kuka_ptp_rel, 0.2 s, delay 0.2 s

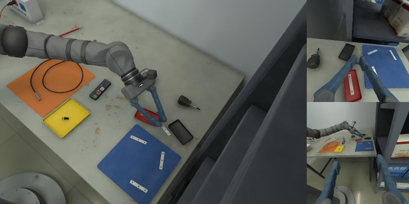R joints -28 60 23 132 123 -54 147, 408 -244 209, 47 80 -38, 86 -51 0, 124. L joints 44 30 -36 68 -119 60 -57, 745 187 63, 54 -60 -59, -74 -68 1, 9. Camera 645 -156 701, 11 55 -83, 99 -7 9

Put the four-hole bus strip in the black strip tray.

L: PTP_REL {A1 3.07, A2 -2.67, A3 -0.44, A4 -7.34, A5 0.75, A6 -0.52, A7 -2.72}
L: GRIP(6.5)
